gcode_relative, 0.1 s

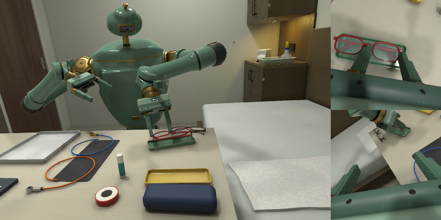R 456 -80 164, 34 83 -44, 88 -44 -16, 110. L 631 158 51, 57 17 -80, 19 -98 -7, 53. Camera 1278 195 318, -96 -2 -29, 0 100 -8

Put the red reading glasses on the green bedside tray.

T2 G91 G1 X0.2 Y-1.4 Z-2.6 A0.0 B0.0 C0.0 S50.8
